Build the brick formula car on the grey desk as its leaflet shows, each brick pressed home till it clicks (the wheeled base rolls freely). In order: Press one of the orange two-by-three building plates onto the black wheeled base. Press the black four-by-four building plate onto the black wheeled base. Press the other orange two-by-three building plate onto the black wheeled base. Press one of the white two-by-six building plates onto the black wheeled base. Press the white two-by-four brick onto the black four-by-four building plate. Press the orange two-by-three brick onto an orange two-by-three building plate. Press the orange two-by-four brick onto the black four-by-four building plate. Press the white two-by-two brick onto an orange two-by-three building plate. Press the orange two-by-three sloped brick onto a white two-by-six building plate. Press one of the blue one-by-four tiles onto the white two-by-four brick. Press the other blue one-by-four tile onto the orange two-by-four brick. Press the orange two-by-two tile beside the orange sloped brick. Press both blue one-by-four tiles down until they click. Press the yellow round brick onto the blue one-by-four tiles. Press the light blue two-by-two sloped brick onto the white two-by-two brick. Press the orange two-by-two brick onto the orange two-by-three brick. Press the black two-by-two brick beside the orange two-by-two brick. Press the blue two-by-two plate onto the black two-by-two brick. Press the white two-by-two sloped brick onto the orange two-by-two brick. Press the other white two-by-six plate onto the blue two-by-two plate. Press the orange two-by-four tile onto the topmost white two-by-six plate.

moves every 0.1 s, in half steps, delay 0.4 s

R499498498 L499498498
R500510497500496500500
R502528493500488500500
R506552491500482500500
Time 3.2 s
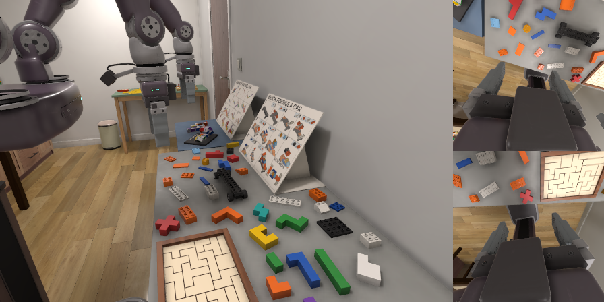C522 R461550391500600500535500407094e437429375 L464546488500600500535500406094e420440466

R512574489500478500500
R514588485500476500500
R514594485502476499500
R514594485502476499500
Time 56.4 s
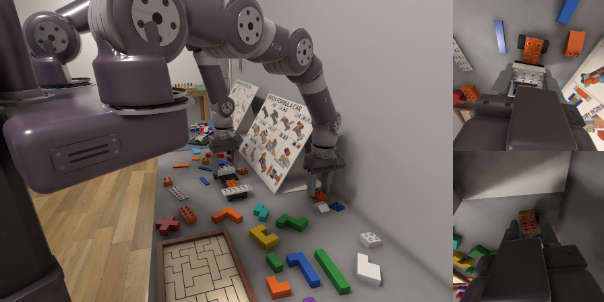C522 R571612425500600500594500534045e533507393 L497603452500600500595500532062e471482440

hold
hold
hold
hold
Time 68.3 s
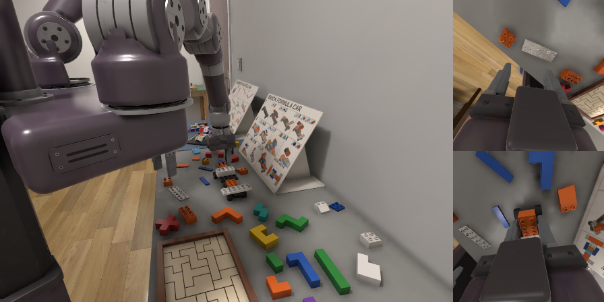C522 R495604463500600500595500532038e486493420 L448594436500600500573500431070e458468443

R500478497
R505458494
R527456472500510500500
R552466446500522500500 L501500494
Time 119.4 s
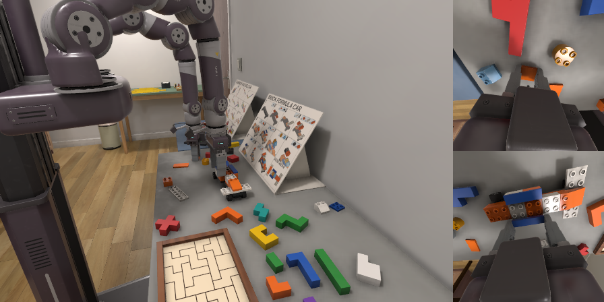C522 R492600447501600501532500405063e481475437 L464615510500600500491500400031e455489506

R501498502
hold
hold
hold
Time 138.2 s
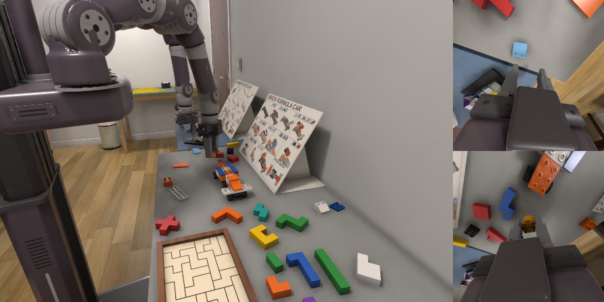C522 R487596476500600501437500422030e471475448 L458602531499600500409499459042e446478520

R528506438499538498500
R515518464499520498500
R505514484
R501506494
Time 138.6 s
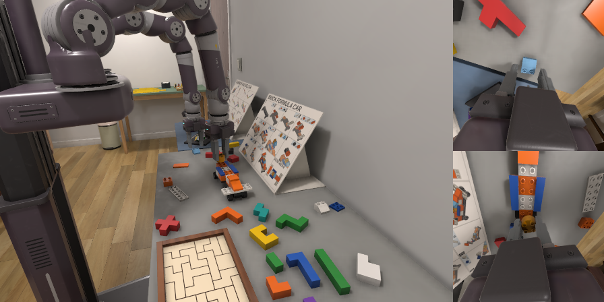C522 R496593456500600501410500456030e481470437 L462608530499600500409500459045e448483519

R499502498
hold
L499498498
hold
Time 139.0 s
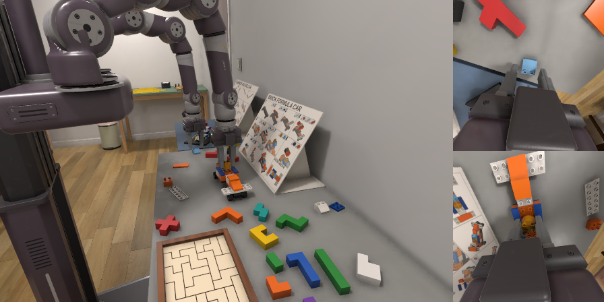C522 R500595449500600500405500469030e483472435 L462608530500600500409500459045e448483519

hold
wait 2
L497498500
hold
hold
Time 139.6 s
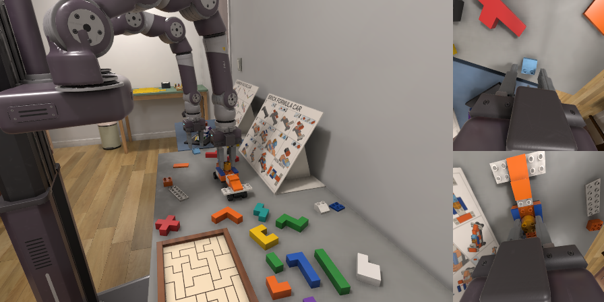C522 R500596449500600500405500469030e484472435 L462608530500600500409500459045e448483519

hold
L498504497
R500500497 L498510497500502500500
L498514497
L499516496
L500516497
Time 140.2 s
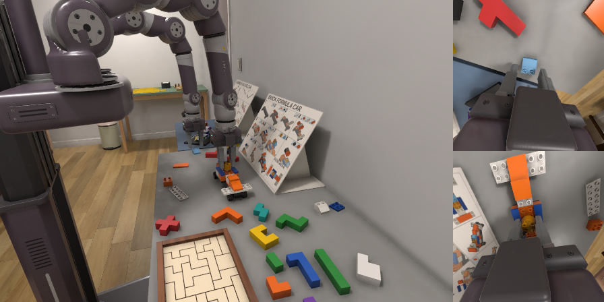C522 R500596449500600500405500469030e484472435 L462608530500600500409500459045e448483519

L499512498
L499506498
L499502498
hold
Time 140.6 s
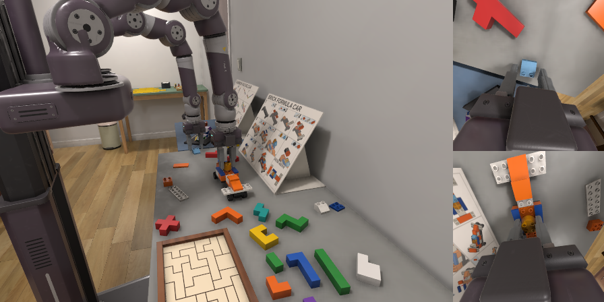C522 R500596449500600500405500469030e484472435 L462612530500600500408500460045e449487519

hold
hold
hold
hold
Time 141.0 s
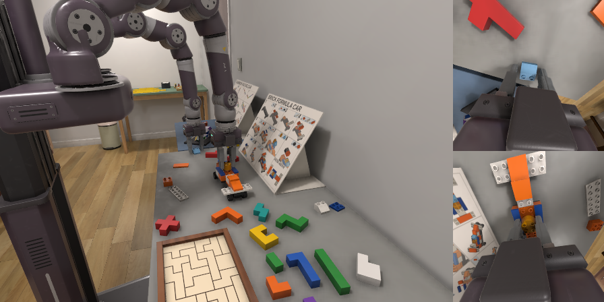C522 R500596449500600500405500469030e484472435 L462613530500600500408500460045e449488520

R499500498 L499498498500500500460
R499502498 L499498498500500500460
R498504497 L499498498500500500469
R498504497
R499504498
R502504499
R498508497
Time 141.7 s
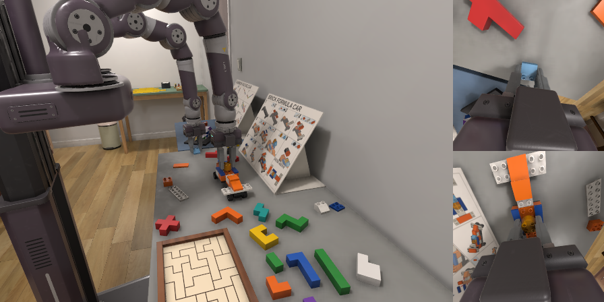C522 R500597449500600500405500469030e484473435 L462613530500600500408500460030e449488520

R496516495
R495522494
R494524492
R493526490
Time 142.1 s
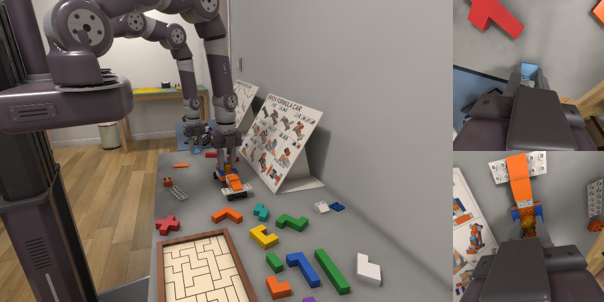C522 R500598449500600500405500469030e484474435 L462613530500600500408500460030e449488520

R494524492
R495512494
R498502497
R498500497
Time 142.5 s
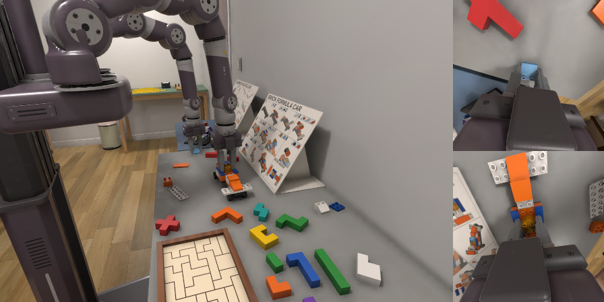C522 R500598449501600501405501469030e484475435 L462613530500600500408500460030e449488520

hold
hold
hold
hold
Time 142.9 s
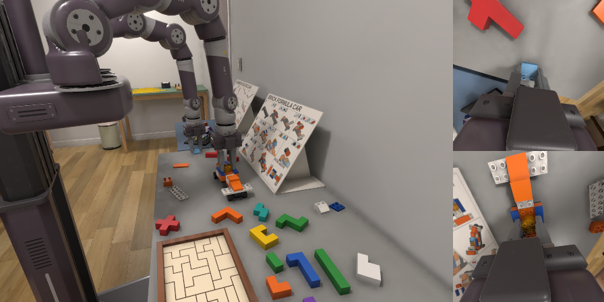C522 R500598449500600500405500469030e484474435 L462613530499600500408500460030e449488520

hold
R499498498498500501510
R499498498498500501509
hold
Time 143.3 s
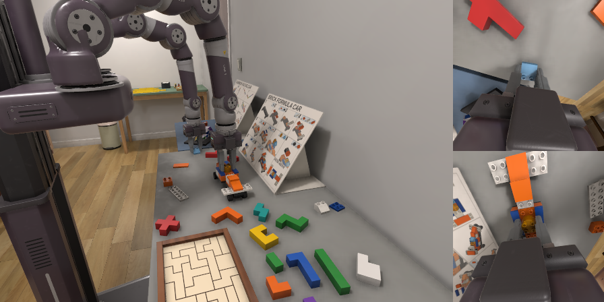C522 R500598449501600500405501469030e484474435 L462613530500600500408500460030e449488520

hold
hold
hold
R499480498 L499480498
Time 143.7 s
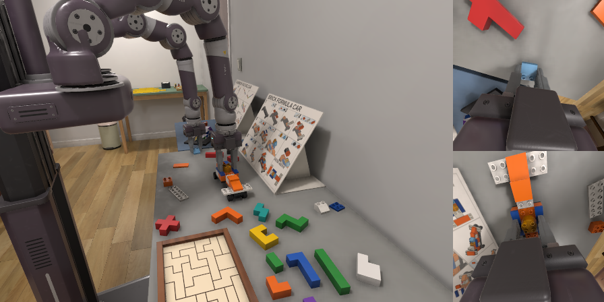C522 R500598449500600500405500469039e484474435 L462613530499600500408500460030e449488520

R495464494 L501460494
R479462463 L507444477
R464470432 L516438455
R455482414 L530452430500502500500
R453492408 L538470411
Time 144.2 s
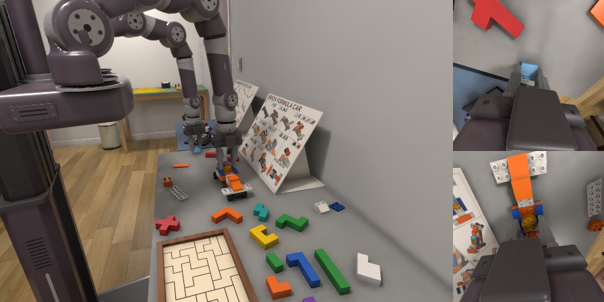C522 R500594449500600500405500469039e483471435 L462609530500600500408500460030e449484519

R450498407 L541480406500504500500
R451498409 L541484406
R451496409500500500500 L539484405497504500500
R449496410 L539484405
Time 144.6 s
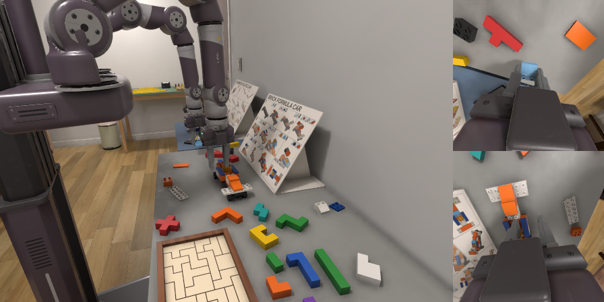C522 R491590432500600500405500469039e484464427 L468599516500600501408500461030e454474508

R449498413 L540486404
R453498418 L540486404499504498500
R463498435 L540484404
R475498457 L540484404
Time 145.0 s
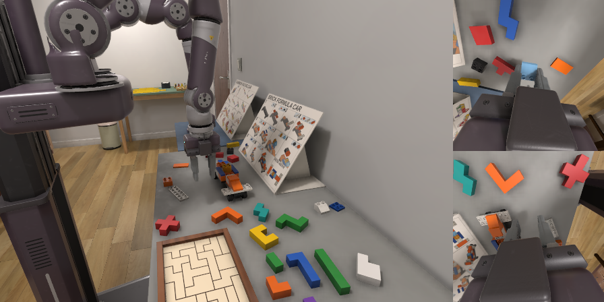C522 R480590412500600501405500469039e487463415 L477596496500600500407500463030e460471491

R487498480 L540484407498502501500
L540486407498504501500
L540486407497504500500
L540486407
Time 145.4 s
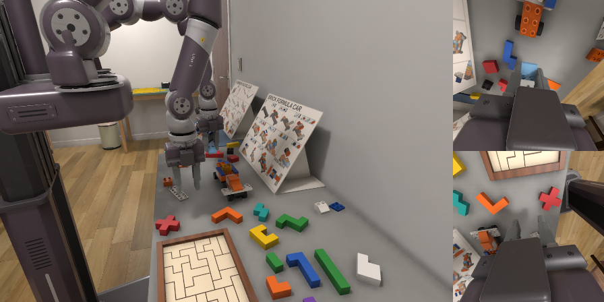C522 R472590397500600501405500469039e490465402 L486592475500600501406500465030e462469474

R497500500 L538490408499502498500
L534494416499504498500
L524508442
L511520469
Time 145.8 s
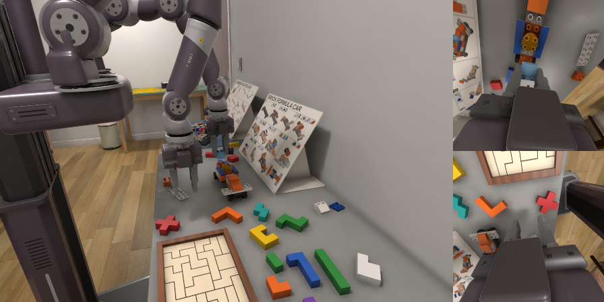C522 R472589397500600500405500469039e490465401 L495590455500600500406500467030e463470460

L504516489
hold
L498500501500500500500
hold
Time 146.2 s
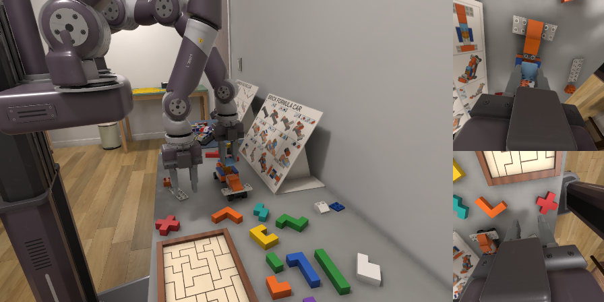C522 R472590396500600500405500469039e490466401 L501591442500600500405500469030e463476452

hold
hold
hold
hold
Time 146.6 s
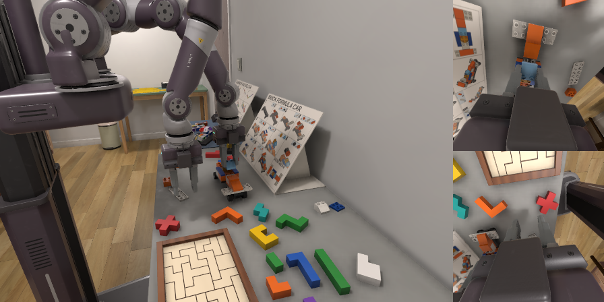C522 R472590397500600500405500469039e490466401 L501592441500600500405500469030e463477452

R497498502 L497498502
R498498504
L497498502
hold
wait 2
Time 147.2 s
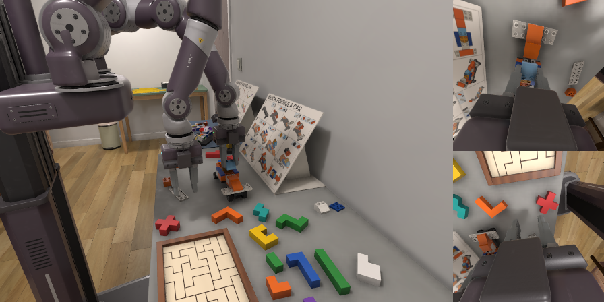C522 R472590397500600500405500469039e490466402 L501592442500600500405500469030e463477452

L496500498
L498504497
L498512497
L497520500
L497518502
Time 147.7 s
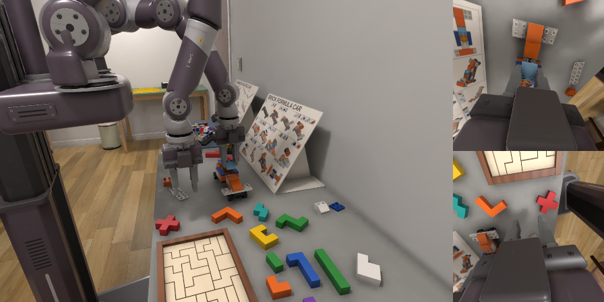C522 R472590397500600500405500469039e490466402 L501592442500600500405500469030e463477452

L498510504
R496498501 L497504502
L497502502
hold
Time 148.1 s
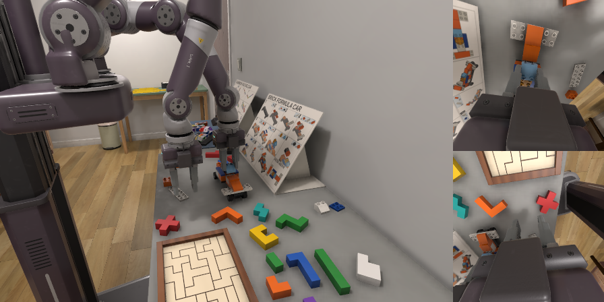C522 R472590397500600500405500469039e490466402 L501596441500600500405500469030e464480452

hold
hold
hold
hold
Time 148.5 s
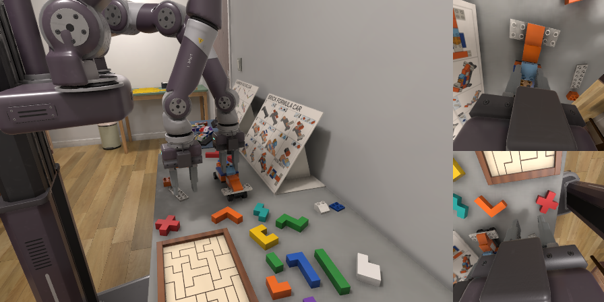C522 R472590397500600500405500469039e490466402 L501597442500600500405500469030e464481452

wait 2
L500500500
L498504501
L496506501
L496506501
L498504501
L497510502
L494518502
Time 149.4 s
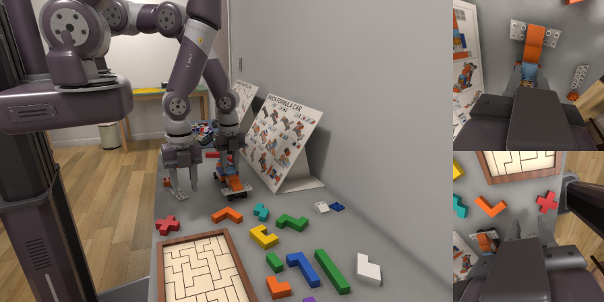C522 R472590397500600500405500469039e490466402 L501598441500600500405500469030e464482452

L492526503
L491528504
L489530506
L491528504
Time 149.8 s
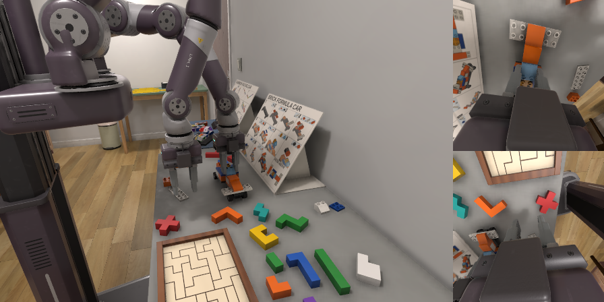C522 R472590397500600500405500469039e490466402 L501599441500600500405500469030e464483452

L492516503
L497504502
L498502501
hold
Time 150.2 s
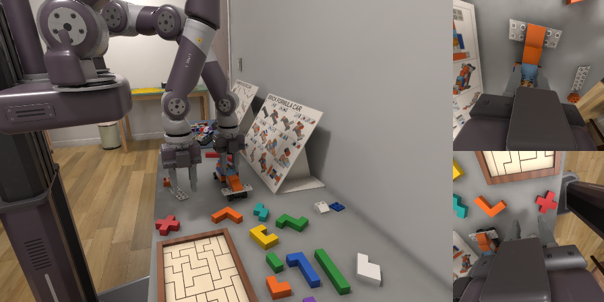C522 R471590397500600500405500469039e490466402 L501599441500600500405500469030e464484452

hold
hold
hold
L498502501500502500510
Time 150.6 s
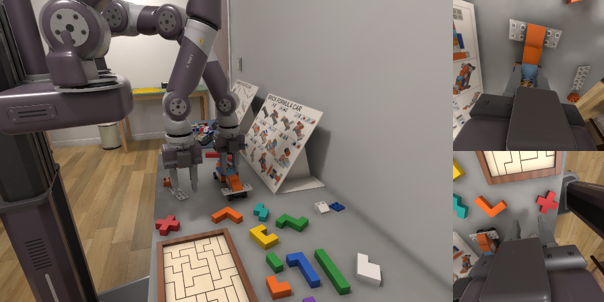C522 R472590397500600500405500469039e490466402 L501599441500600500405500469030e464483452

L498502501500502500508
hold
L496498501
hold
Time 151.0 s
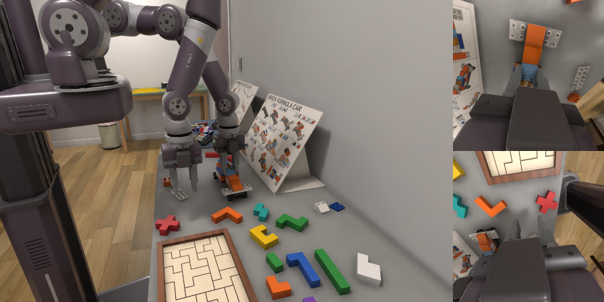C522 R472590397500600500405500469039e490466402 L501599441500600500405500469033e464484452

hold
hold
hold
hold
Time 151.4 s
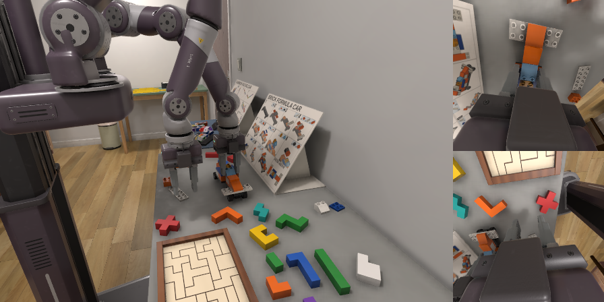C522 R472590397500600500405500469039e490466402 L501599442500600500405500469038e464484452

L498478501
L496458508500498500500
L484458542500492500500
L474470578500486500500
L468484597500482500500
L467494605500480500500
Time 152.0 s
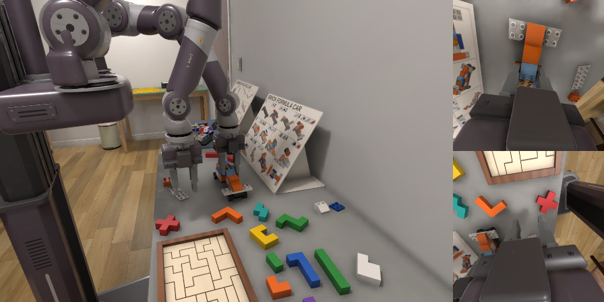C522 R472590397500600500405500469039e490466402 L501596442500600500405500469038e464479452

L465498607500478500500
R497500502 L465498607501478502500
R491502517 L465496607501478502500
R481506537 L465498607502478499500
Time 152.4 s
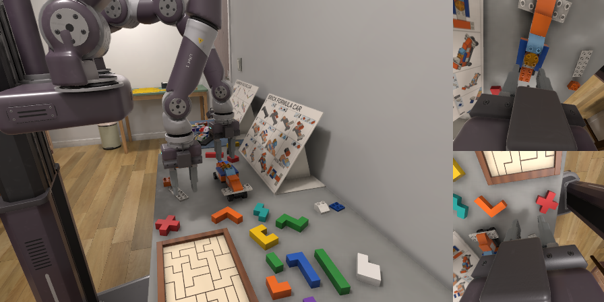C522 R472590397500600500405500469039e490466402 L495591459500600500409500459038e463471465

R468512564 L464498608502478499500
R460516583 L464498608501478502500
R456520594 L463498611501478502500
R456520594 L465498607503478500500
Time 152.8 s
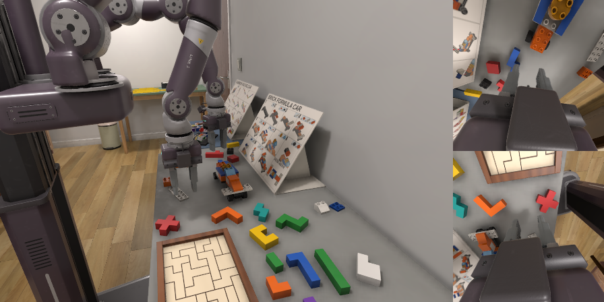C522 R471590400500600500405500469039e488467408 L489590482500600499417500444038e461468482

R456520594 L465498607503478500500
R455520597 L465498607503478500500
R455520597 L465498607500478500500
R457522595 L465498607500478500500
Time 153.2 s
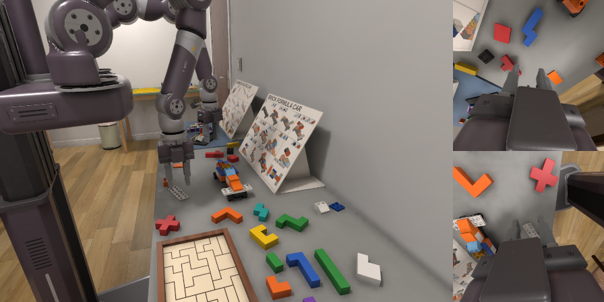C522 R462594418500600499405500469039e473471434 L481590505500600499427499431038e456468499

R457524593 L467498605503478500500
R461526585 L470498596503478500500
R474530558 L476498574503480500500
R487530530500500500506 L483496551501484502500
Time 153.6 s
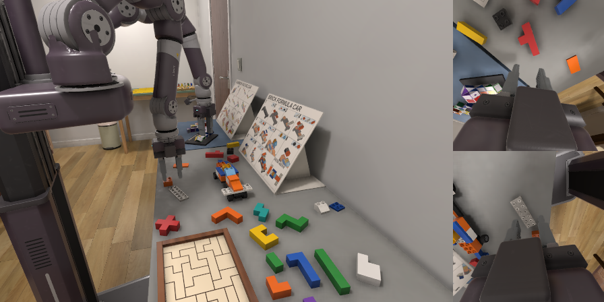C522 R452599439500600500405500469039e454473449 L474590528500600499440499420038e448469515

R496520511 L492496526501492502500
R500508503503500500500
hold
hold
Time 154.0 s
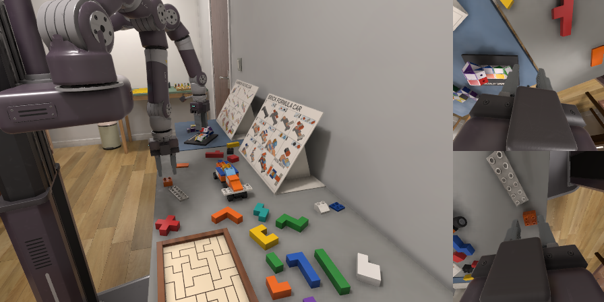C522 R445606455500600499405500469039e445480455 L468590547500600499453500412038e442472524

hold
hold
hold
hold
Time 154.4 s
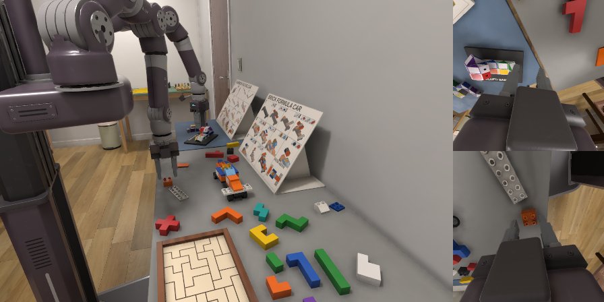C522 R445608456500600500405500469045e445481455 L468590550500600500455499411038e442472525

hold
R501498494 L501498494
L502498493
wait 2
R498504494
R496510491
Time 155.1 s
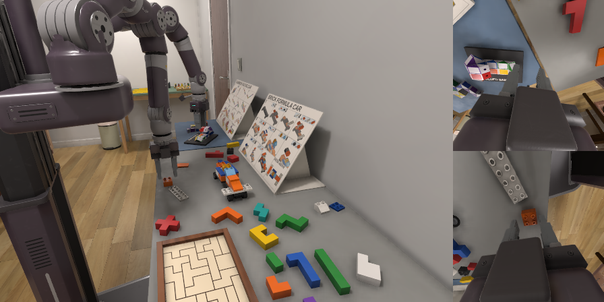C522 R445607456500600500405500469045e445481455 L468590549500600500455500411038e442472524

R497514492500502500500
R496518495
R499516498
R500512497
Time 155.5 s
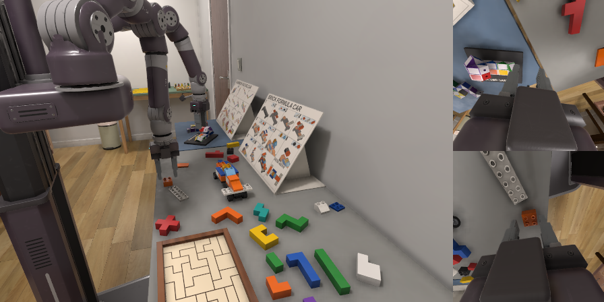C522 R445608455500600500405500469045e445482455 L468590549500600500455500411038e442472524

R500508497
R499504498
hold
hold
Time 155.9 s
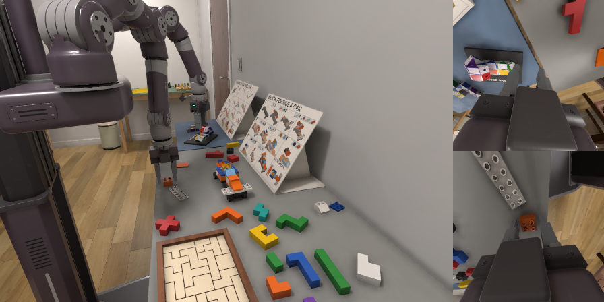C522 R445612454500600500405500470045e445486456 L468590549500600500455500411038e442472524

R499498498500500500460
R499498498500500500460
R500498497500500500469
hold
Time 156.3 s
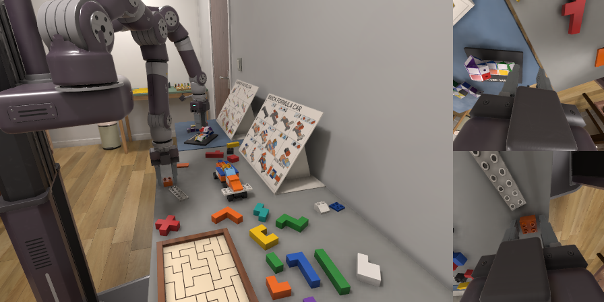C522 R445613455500600500405500470045e445486456 L468590549500600500455500411038e442472524

hold
hold
R499480498 L512502489500492500500
R502460499 L526508478500486500500
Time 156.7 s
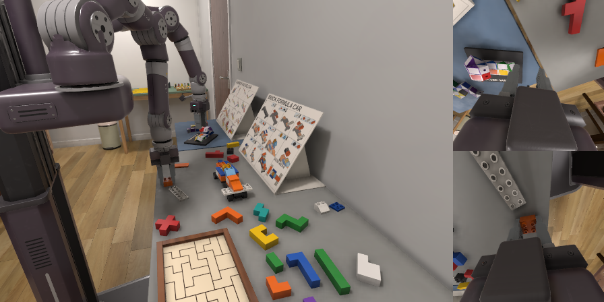C522 R445613454500600500405500470030e445486456 L468590549500600500455500411038e442472524

R522444499 L543514465502482499500
R547436499 L559520455502478499500
R573444500 L570524450500478500500
R590458502 L573526447500478500500
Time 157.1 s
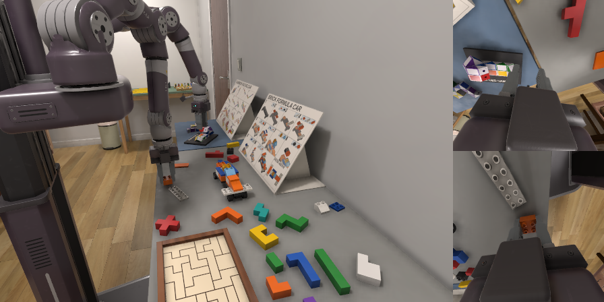C522 R445609455500600500405500470030e445482455 L471591547500600499460499409038e444474523

R598468503 L573526447500478500500
R600472502e562482456 L570526450499478498500
R600472502e555488453 L567528452500478497500e515530481
R601470501 L559530455500480497500
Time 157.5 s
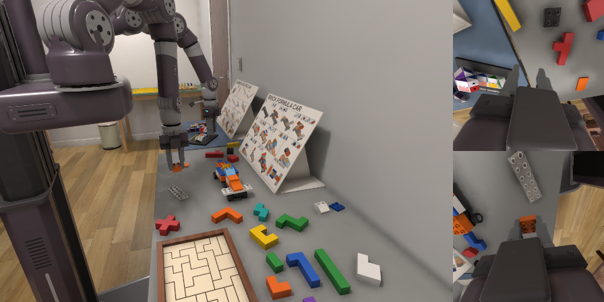C522 R460597455500600500405500470030e457470449 L486596537499600500476500403038e453482515

R598474501 L540530470500486500500
R591484501 L518530484500494500506e499552486
R567500502 L505518494
R538514501 L500506497
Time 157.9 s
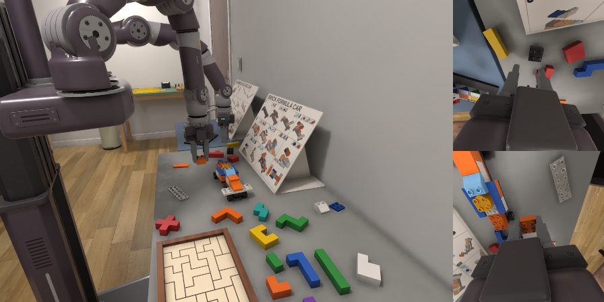C522 R482591456500600500405500470030e470467440 L500603527500600500492500400038e460492507

R514514499
R502506499
hold
hold
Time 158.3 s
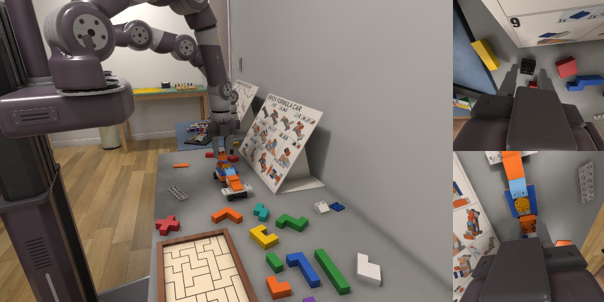C522 R497591456500600499405499470030e478469437 L503608525499600500495500400044e460499505

hold
hold
hold
L497498500
hold
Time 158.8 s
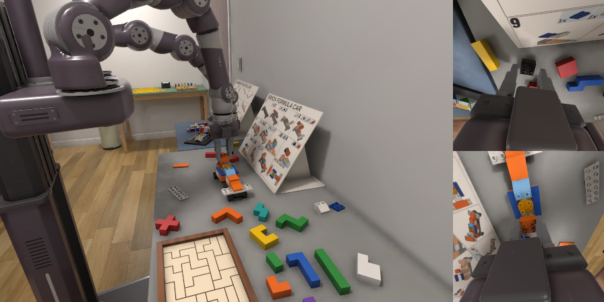C522 R497592456500600500405500470030e478470437 L503608525500600500494500400044e460499505

L497498500
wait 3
R499504498 L499504498
R498510501500498500500 L500512500
R498512501 L500518500
R499514498 L500522500
R498512497 L499520498
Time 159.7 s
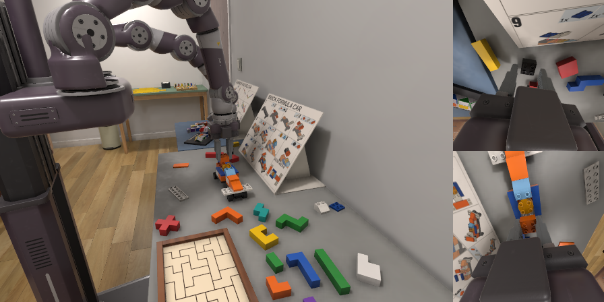C522 R497592456500600500405500470030e478471437 L503608525500600500494500400044e460500505

R499508496 L498514497
R499504496 L498506497
R499502498 L499502498
L499500498
